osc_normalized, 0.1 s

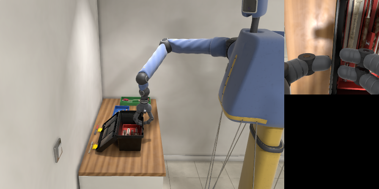R 673 -170 129, 1 0 -100, 99 15 1, 11, tips 0 -12 159, 15 21 160, -15 21 160. Base. Camera 475 1442 1061, 12 -91 -39, -99 -14 1

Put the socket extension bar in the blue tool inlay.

[-0.004, 0.000, -0.002, 0.000, 0.000, 0.000, 1.00, 0.000, 0.031, -0.020, 0.000, -0.026, -0.013, 0.000, -0.026, -0.013, 0.000, 0.000, 0.000]
